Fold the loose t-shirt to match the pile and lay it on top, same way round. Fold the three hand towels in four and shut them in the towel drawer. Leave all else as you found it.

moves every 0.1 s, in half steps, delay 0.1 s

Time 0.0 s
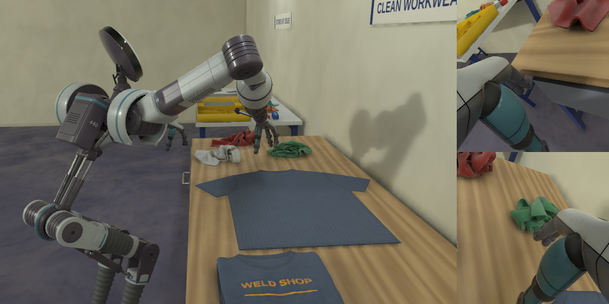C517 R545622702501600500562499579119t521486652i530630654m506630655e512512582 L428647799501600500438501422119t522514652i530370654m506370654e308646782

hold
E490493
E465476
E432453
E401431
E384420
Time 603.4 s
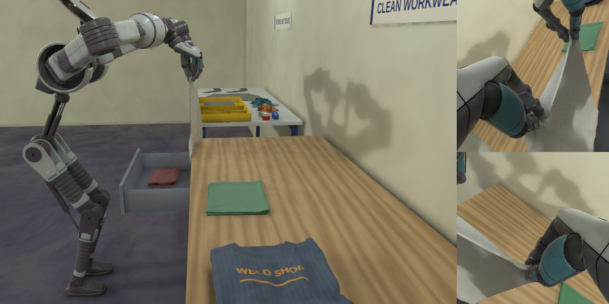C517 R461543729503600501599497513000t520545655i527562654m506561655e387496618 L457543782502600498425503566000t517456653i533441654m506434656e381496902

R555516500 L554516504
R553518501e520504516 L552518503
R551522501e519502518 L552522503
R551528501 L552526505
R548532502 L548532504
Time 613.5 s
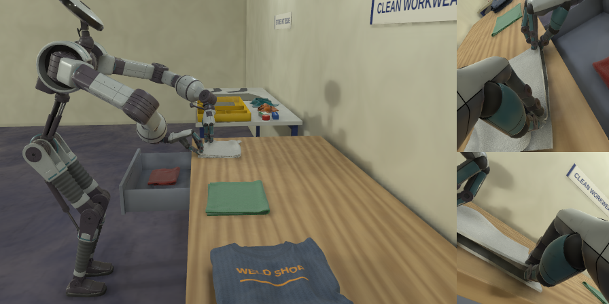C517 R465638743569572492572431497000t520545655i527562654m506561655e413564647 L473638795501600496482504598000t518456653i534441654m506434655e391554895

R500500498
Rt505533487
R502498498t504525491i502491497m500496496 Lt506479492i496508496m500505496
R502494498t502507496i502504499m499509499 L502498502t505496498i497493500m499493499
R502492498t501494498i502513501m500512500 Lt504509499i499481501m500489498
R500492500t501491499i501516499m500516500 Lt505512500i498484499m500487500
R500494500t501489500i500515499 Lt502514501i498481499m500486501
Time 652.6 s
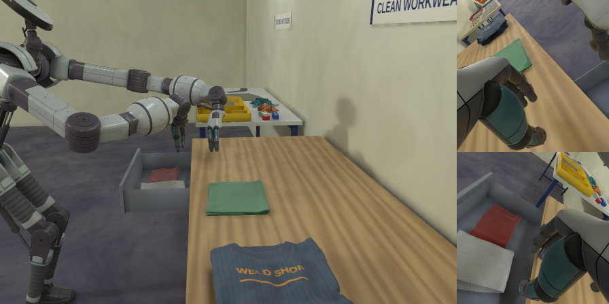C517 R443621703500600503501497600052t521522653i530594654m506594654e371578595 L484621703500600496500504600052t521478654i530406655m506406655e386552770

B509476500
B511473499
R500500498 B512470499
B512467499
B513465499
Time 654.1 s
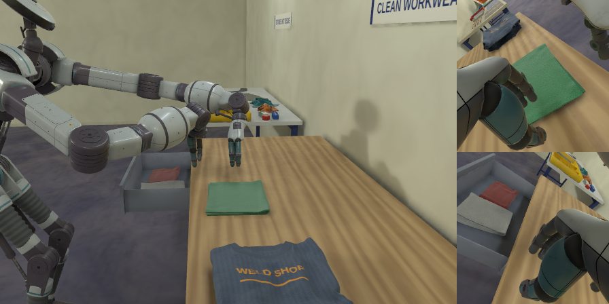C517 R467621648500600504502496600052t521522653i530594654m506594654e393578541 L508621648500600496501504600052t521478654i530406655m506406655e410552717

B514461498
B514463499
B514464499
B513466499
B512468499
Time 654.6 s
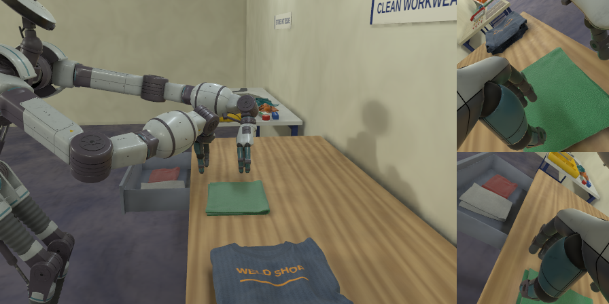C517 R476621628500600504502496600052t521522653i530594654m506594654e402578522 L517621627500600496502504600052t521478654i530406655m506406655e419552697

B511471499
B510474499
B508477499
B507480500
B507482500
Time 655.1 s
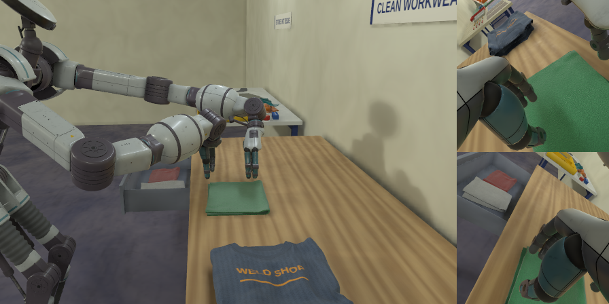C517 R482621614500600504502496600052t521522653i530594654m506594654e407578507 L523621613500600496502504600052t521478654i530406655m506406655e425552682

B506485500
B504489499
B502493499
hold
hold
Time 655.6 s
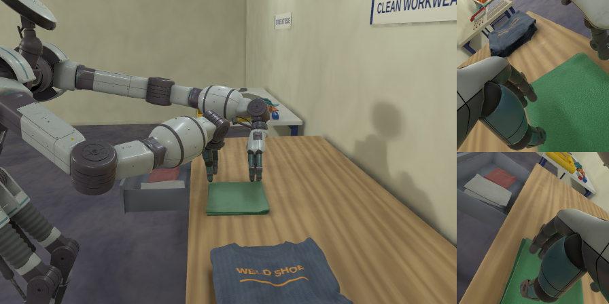C517 R484621607500600504503496600052t521522653i530594654m506594654e410578500 L525621606500600496502504600052t521478654i530406655m506406655e428552675

hold
hold
hold
hold
hold
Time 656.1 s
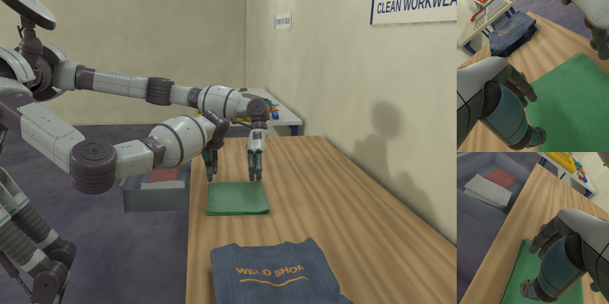C517 R484621608500600504502496600052t521522653i530594654m506594654e410578500 L525621607500600496502504600052t521478654i530406655m506406655e428552675

hold
hold
B505500500
B515499500
B523499500
B521499500
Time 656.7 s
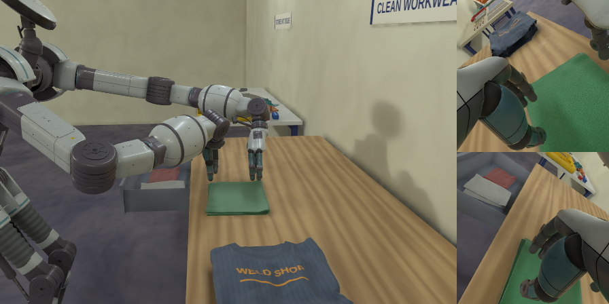C517 R485620608500600504502496600052t521522653i530594654m506594654e412578500 L527620607500600496502504600052t521478654i530406655m506406655e430552675

hold
hold
hold
hold
hold
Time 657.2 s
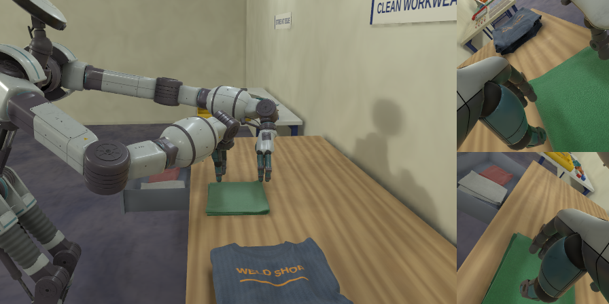C517 R492621608500600504502496600052t521522653i530594654m506594654e418578500 L533621607500600496502504600052t521478654i530406655m506406655e436552675

hold
hold
hold
hold
hold
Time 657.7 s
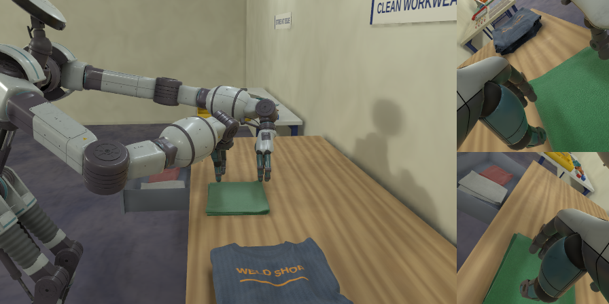C517 R492621608500600504502496600052t521522653i530594654m506594654e418578500 L533621607500600496502504600052t521478654i530406655m506406655e436552675

R500508498 L500508500
R501516496 L500518500
R497524493500498500500 L498524498500498500500
R495526491 L495526495
R494530489500498500500 L492528497
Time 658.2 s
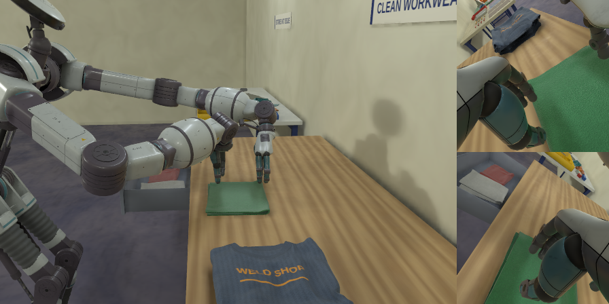C517 R491624607500600504502496600052t521522653i530594654m506594654e417579499 L533624607500600496502504600052t521478654i530406655m506406655e435554675

R494532489 L492532497500498500500
R495532491500498500500 L494532497
R495532491 L494532497500498500500
R495532491500498500500 L497530495500498500500
R496532489 L494532497
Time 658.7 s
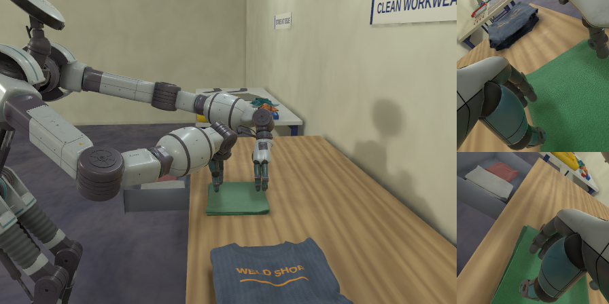C517 R490632605500600504500496600052t521522653i530594654m506594654e414583498 L531632606500600496500504600052t521478654i530406655m506406655e434558675

R495530491 L494532497
R497530493 L496530497
R498526498500498500500 L498526498
R500520500 L500520498
L500512500
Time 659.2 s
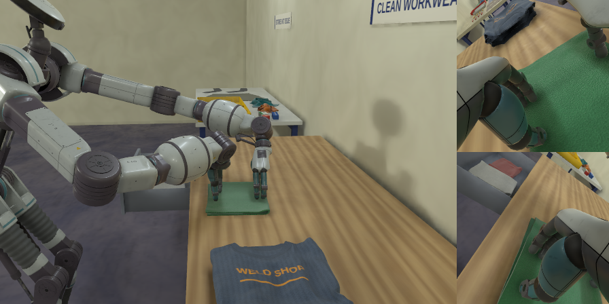C517 R489639603500600504499496600052t521522653i530594654m506594654e412586498 L530639605500600496500504600052t521478654i530406655m506406655e433563673

hold
hold
Rt501500500
Rt501503500i500499500m500499500 Lt500496500i500503500m500502500
Rt500506500i500495500m500496500 L500508502t500492500i500506500m500505500
L500506502t500493500m500505500
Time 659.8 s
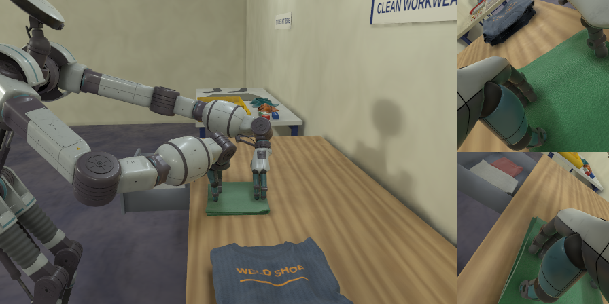C517 R489640603500600503499497600052t521522653i530594654m506594654e412586498 L530640605500600497500503600051t521478654i530406655m506406655e433563672

Ri500495500m500496500 Lt500493500i500506500m500505500
Rt501505500i500495500m500496500 Lt500494500i500506500m500505500
Ri500495500m500496500 Lt500494500i500506500m500505500
Rt500505500i500495500m500496500 Lt500494500i500507500m500505500
Rt500505500i500495500m500496500 Lt500493500i500507500m500505500
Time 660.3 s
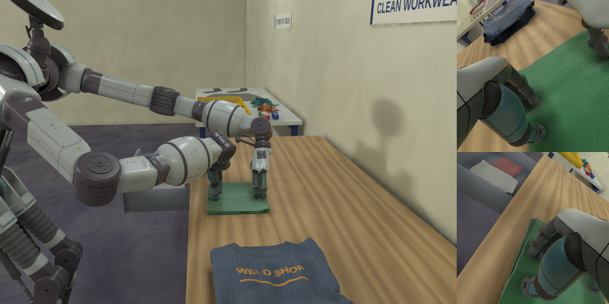C517 R489640603500600503499497600040t521527653i530587655m506588654e412586498 L530639605500600497500503600036t521471654i530415655m506414655e433563673

Rt500505500i500495500m500496500 Lt500493499i500507499m500505500
Rt500506500i500495500m500496500 Lt500493499i500508499m500505500
Rt501506500i500494500m500496501 Lt500493500i500507500m500505500
Rt501506500i500494500m500496501 L502506500t500495500i500505500m500505500
Rt501506500i500494500m500495500 Lt500494500i500506500m500506500
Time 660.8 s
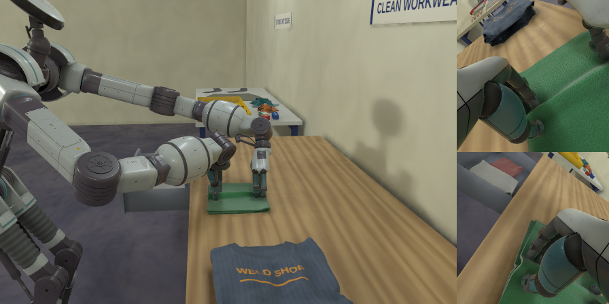C517 R489640603500600503499497600029t521532654i530580655m506582654e412586498 L530640605500600497500503600020t521464654i530425655m506422655e433563673

Rt500507499i500493499m500494499 Lt500492499i500507499m500506499
Rt500507499i500493499m500494499 Lt500492499i500507499m500506499
Rt500506500i500494500m500495500 Lt500497499i500508499m500505500
Rt500505500i500495500m500496500 Lt500498499i500503499m500505500
Rt500506500i500494500m500496501 Lm500505500
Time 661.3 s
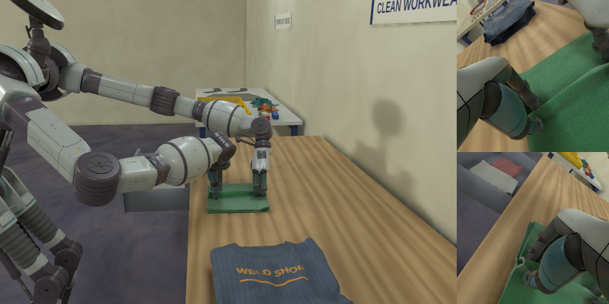C517 R489640603500600504499496600014t521539653i530572655m506574654e412586498 L530639605500600497500503600011t521461654i530430656m506430654e433563673

Rt500502499i500493499m500495500 Lm500506500
Ri500496499m500495500 Lm500506499
Ri500498499m500494499 Lt500496499m500504499
Rm500494499 Lt501486497i499508498m501504498
Rm500494499 Lt502477493i499514495m501506496
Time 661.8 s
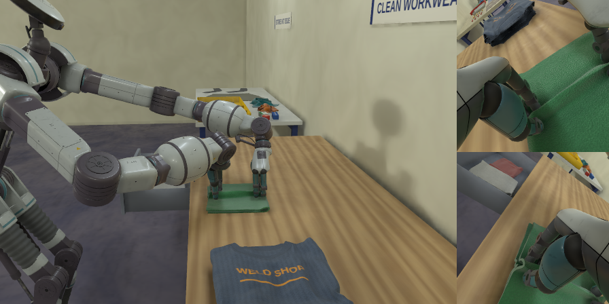C517 R489640603500600504499496600010t521538654i530568655m506569655e412586498 L530639605500600496500504600009t521462654i530430655m505435655e433563673

Rt501507499i500496499m500498499 Lt503470489i499519492m501509495
Rt502517495i500490496m500495497
Rt503526492i499484494m501492496
Rt503529490i499482493m501491496
R498500500e503492496 L500498500t501475491e501492508
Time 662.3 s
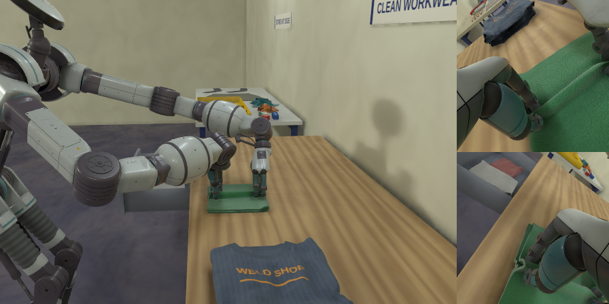C517 R489640603500600504499496600005t521541653i530567655m506566654e412586498 L530640605500600496500504600002t524456653i530432655m506436654e433563673

R498492500 L498490500e502488516
R498482500m500491496 L498480502e501486520
R496474499t504525491i499484493 L498472500
R496466499 L500464502
R494468499i499483493m501490496 L498466502
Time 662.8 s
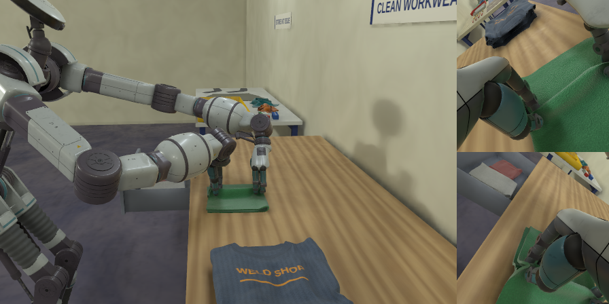C517 R489635603500600504499496600001t519544652i530565654m505566655e413584497 L529635605500600496500504600002t524456653i530432655m506435655e434560676

R494472501 L496472499
R496476501t505525491m501490495 L498478500
R498486500t505526491i499483493m501490495 L500486502
hold
hold
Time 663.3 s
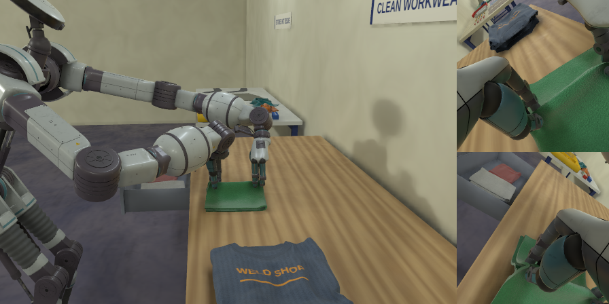C517 R488629603500600504499496600000t519544653i528564655m505565655e413582496 L529629605500600496500504600002t524456653i530432655m506436655e434557680

R500500500t506527490i502482492m501490495
L500500500
R500494500 L500494500
R500486500t504527490i497483493 L502484500
R498476500 L502476502
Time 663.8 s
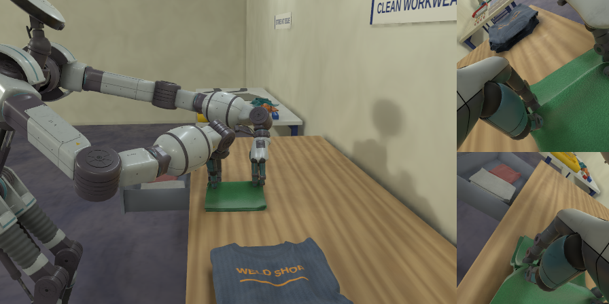C517 R488628603500600504499496600000t521544653i533563654m505564655e413581496 L528628605500600496500504600002t524456653i530432655m506435655e434557681

R498474500 L500474502
R498476500m501490495 L500474502
R498478500t503528490 L502476500
R498484500 L502486500
Le502490500
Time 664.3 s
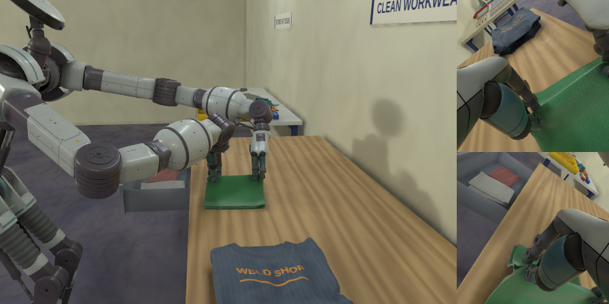C517 R488622603500600504499496600000t521543653i534562655m505564655e414579495 L528622605500600496500504600002t524456653i530432655m506436655e434554683

L502500500
hold
hold
R498492500 L500490500
R496480499 L498478500
R492468499 L496466501
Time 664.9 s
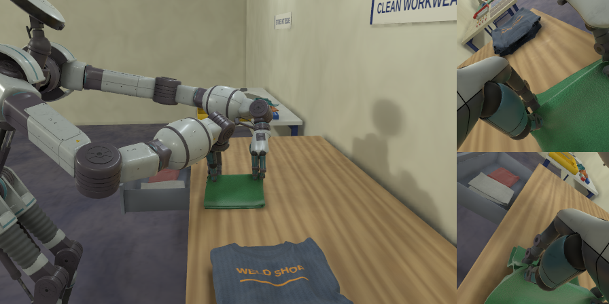C517 R488621603500600504499496600000t521543653i534562655m505564655e414579495 L528621605500600496500504600002t524456653i530432655m506436655e434553683

R490460500e503478490 L493460503
R488452500 L492452501500498500500
R488446500 L490444500
R481446503 L485444504
R474448508 L478448511e496472540
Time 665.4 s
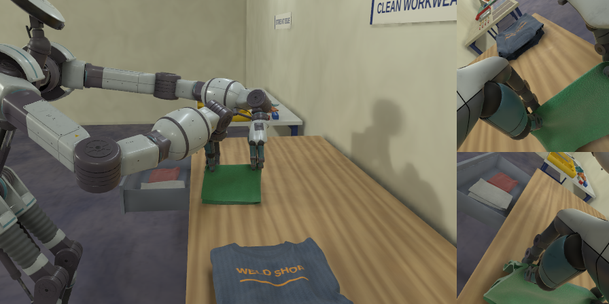C517 R486611603500600504499496600000t521543653i534562655m505564655e415574493 L526610605500600496499504600002t524456653i530432655m506435655e434548688

R465462517 L467464517e490476553
R456476524 L458476526
R449488529 L451490531
R447494530 L450494535
R447498530e497500495 L450498533
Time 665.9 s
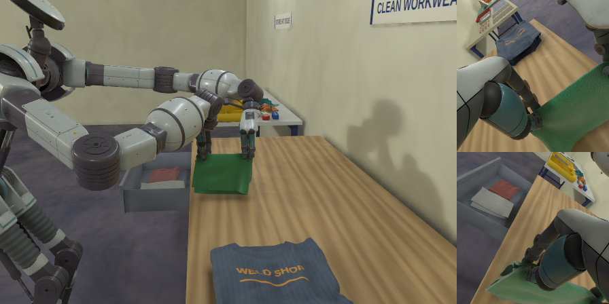C517 R477602607500600503499497600000t521543653i534562655m505564655e415572492 L517602609501600497499503600002t524456653i530432655m506435655e431543703

R447500530 L450500533
R447498530 L450500533e473494559
R445500532 L450500533e471494556
R446498532 L450498533e469494554
R446498532 L450496533
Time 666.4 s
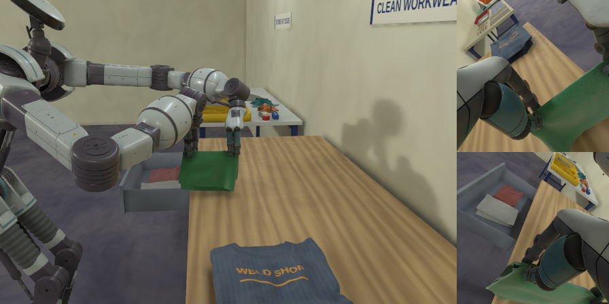C517 R463602615500600503499497600000t521543653i534562655m505564655e415573491 L504602618500600497499503600002t524456653i530432655m506436655e423542719

R446498532 L450498533
R447500530 L451500531
R451500527 L455500528
R458500524 L462498524
R467498519 L473498520e482492528
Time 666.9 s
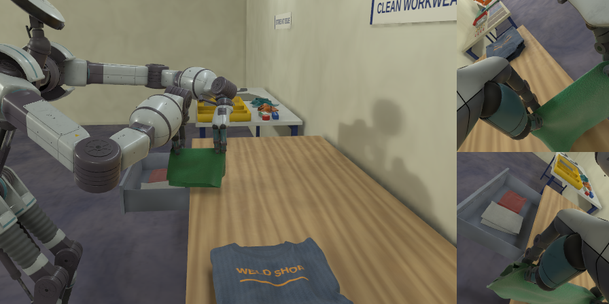C517 R451601623500600503499497600000t521543653i534562655m505564655e415574493 L491601625500600496499504600002t524456653i530432655m506435655e415542732

R476500514 L479500515
R485500508 L491500509
L497500504
hold
hold
